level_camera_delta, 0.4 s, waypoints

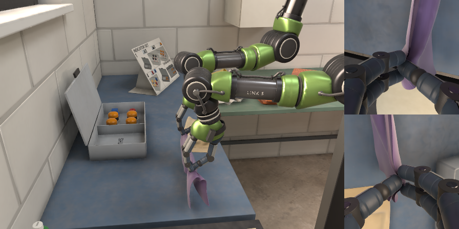R 39 460 901, -33 94 -3, -94 -33 -7, 0, tips 0 -8 145, 12 4 147, -12 5 147. L 53 460 684, -34 94 -3, 94 34 7, 0, tips 0 5 145, 12 -4 147, -12 -3 146. Base. Camera 594, 0 41 91, 100 1 0

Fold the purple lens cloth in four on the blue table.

R460490495500500501500t500526485i500480489m500479489 L460490495500500501501t500473483i500521488m500520489 B500500500
